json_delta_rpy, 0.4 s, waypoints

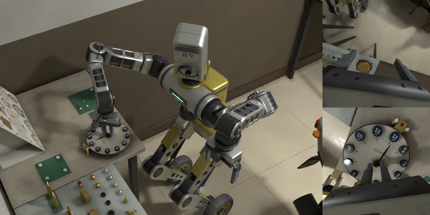R 414 -114 60, 0 0 -100, 62 -79 0, 22. L 325 466 334, 0 0 -100, 0 100 0, 110. Base. Camera 1021 1009 1469, -45 -55 -70, -78 62 1

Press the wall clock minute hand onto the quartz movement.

{"right": {"position": {"x": 0.0, "y": -6.1, "z": 14.3}, "rotation": {"roll": 0.2, "pitch": -0.3, "yaw": -3.5}}, "left": {"position": {"x": 0.1, "y": 0.0, "z": -0.2}}}
